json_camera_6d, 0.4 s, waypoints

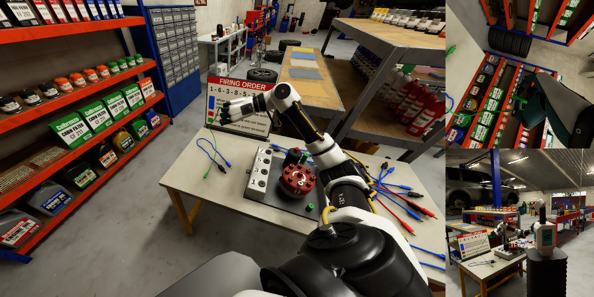R 1 -131 627, -64 -10 76, -70 47 -53, 1, tips 20 34 106, 23 56 108, 6 46 63, -10 43 56, -22 42 51. Base. Head -30 42. Camera 651, 1 -72 -69
{"arm": {"position": [0.001, -0.131, 0.627], "rotation": [0.304, 0.877, 0.372, -0.704, 0.470, -0.533], "gripper": 0.001, "thumb": [0.020, 0.034, 0.106], "index": [0.023, 0.056, 0.108], "middle": [0.006, 0.046, 0.063], "ring": [-0.010, 0.043, 0.056], "little": [-0.022, 0.042, 0.051]}, "base": [0.000, 0.000, 0.000], "head": [-0.523, 0.735]}

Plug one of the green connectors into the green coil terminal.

{"arm": {"position": [0.039, -0.122, 0.695], "rotation": [0.285, 0.867, 0.408, -0.691, 0.481, -0.539], "gripper": 0.000, "thumb": [0.021, 0.046, 0.100], "index": [0.021, 0.044, 0.100], "middle": [0.006, 0.045, 0.063], "ring": [-0.010, 0.044, 0.055], "little": [-0.022, 0.042, 0.051]}, "base": [0.000, 0.001, 0.001], "head": [-0.522, 0.735]}
